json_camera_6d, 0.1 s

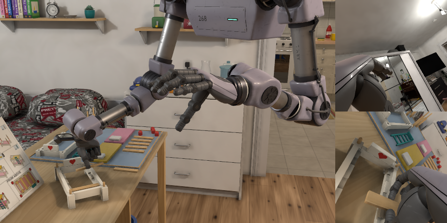R -296 217 1403, 23 97 11, -9 -9 99, 7, tips 15 30 108, 22 60 110, 5 44 64, -12 42 58, -28 39 52. L 2 -10 744, -78 61 -14, 43 68 59, 96, tips 15 12 123, 26 -105 124, 5 -106 125, -16 -106 122, -40 -102 103. Base. Camera 679, 0 -96 -28
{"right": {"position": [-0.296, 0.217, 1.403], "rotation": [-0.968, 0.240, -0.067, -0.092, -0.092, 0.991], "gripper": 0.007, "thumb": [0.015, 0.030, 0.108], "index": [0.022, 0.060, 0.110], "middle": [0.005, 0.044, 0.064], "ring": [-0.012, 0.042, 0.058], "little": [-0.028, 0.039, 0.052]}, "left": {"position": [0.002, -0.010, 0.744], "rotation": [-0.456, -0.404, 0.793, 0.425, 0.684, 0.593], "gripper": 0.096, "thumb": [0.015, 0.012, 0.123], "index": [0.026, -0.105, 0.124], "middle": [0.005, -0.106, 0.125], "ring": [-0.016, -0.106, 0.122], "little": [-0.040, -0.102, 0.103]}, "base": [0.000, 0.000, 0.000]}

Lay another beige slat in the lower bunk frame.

{"right": {"position": [-0.314, 0.233, 1.369], "rotation": [-0.953, 0.270, -0.138, -0.156, -0.047, 0.987], "gripper": 0.000, "thumb": [0.016, 0.033, 0.107], "index": [0.022, 0.056, 0.108], "middle": [0.005, 0.044, 0.065], "ring": [-0.011, 0.041, 0.058], "little": [-0.027, 0.040, 0.052]}, "left": {"position": [0.002, -0.010, 0.744], "rotation": [-0.454, -0.405, 0.793, 0.426, 0.683, 0.593], "gripper": 0.096, "thumb": [0.015, 0.012, 0.123], "index": [0.026, -0.105, 0.124], "middle": [0.005, -0.106, 0.125], "ring": [-0.016, -0.106, 0.122], "little": [-0.040, -0.102, 0.103]}, "base": [0.000, 0.000, 0.000]}
